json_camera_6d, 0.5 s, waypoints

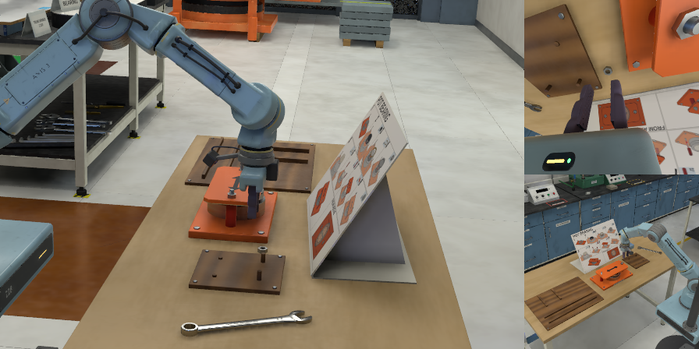R -15 62 1657, -4 95 29, 11 -29 95, 27. Base. Camera 641, 4 -95 -30
{"arm": {"position": [-0.015, 0.062, 1.657], "rotation": [-0.993, -0.071, 0.090, 0.107, -0.289, 0.951], "gripper": 0.027}, "base": [0.000, 0.000, 0.000]}

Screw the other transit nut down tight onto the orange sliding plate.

{"arm": {"position": [-0.008, 0.093, 1.655], "rotation": [-0.633, 0.208, -0.746, -0.773, -0.217, 0.596], "gripper": 0.027}, "base": [0.000, 0.000, 0.000]}
